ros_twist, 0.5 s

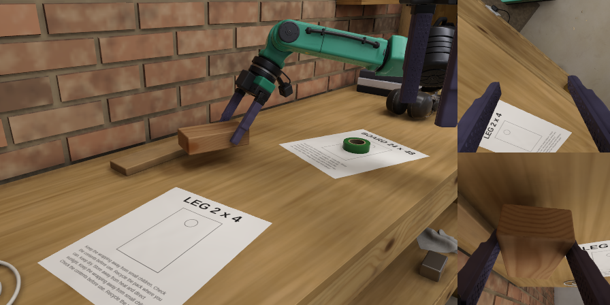R 650 -373 69, 50 27 -82, -47 88 0, 70. L 422 -2 238, 0 0 -100, 0 100 0, 80. Camera 621 396 341, 3 -92 -38, -100 -3 0

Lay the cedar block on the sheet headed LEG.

right_twist: {linear: {x: -0.001, y: 0.003, z: 0.003}, angular: {x: 0.00, y: 0.00, z: 0.00}}
right_gripper: {position: 0.060}
left_twist: {linear: {x: 0.000, y: 0.000, z: 0.000}, angular: {x: 0.00, y: 0.00, z: 0.00}}
left_gripper: {position: 0.080}
